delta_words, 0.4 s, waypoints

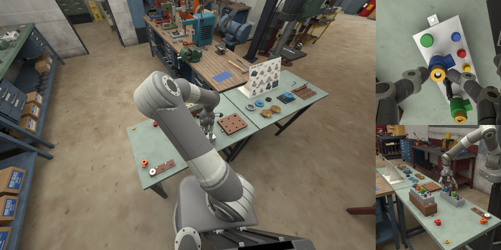R 119 736 511, 0 100 0, 2 0 -100, 28, tips 0 -27 176, 30 95 176, 0 24 178, -30 96 176. Base. Camera 867, 0 81 59, 100 0 0

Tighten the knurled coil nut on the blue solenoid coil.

R right 0 ccw 49 open 3t500499500i500526483m500502500r500525484 B500500500
